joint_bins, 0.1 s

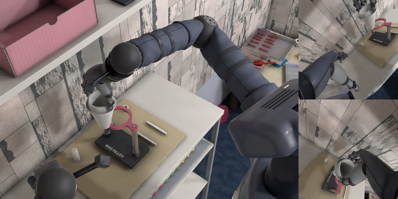R joints 107 39 -79 107 71 -103 81, 541 -159 311, 1 0 -100, 94 -33 1, 65, tips 15 7 125, 21 87 126, 4 87 125, -13 82 122, -28 84 109. L joints 97 47 -73 113 83 -77 33, 507 112 271, 0 0 -100, -82 58 -1, 96, tips 15 12 123, 21 -106 124, 4 -106 125, -13 -107 122, -28 -104 102. Torso joints 690. Camera 139 416 1032, 27 -63 -73, -93 -37 -3

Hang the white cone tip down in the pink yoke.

129 137 128 133 129 130 124 134 128 128 128 128 128 128 128 128 128 128 128 128 128 128 128 128 129 128 129 128 128 128 255 128 128 128 128 128 128 128 128 128 128 128 128 128 128 128 128
